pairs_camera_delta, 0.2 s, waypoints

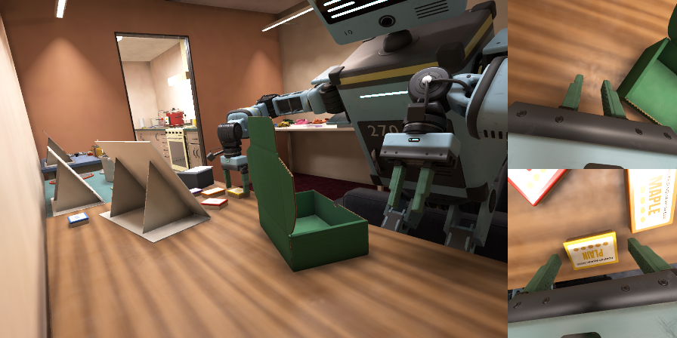R -63 69 1095, 11 97 21, -60 -10 79, 108. L 262 58 503, -30 95 -12, -61 -9 79, 30. Base. Camera 321, -11 -97 -21

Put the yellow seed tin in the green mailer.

R: position x=+2 y=+18 z=+4 rotation rx=-0.1 ry=-0.1 rz=+0.2 | L: position x=+0 y=+0 z=+0 | base forward=+0 left=+0 turn_left=+0.0
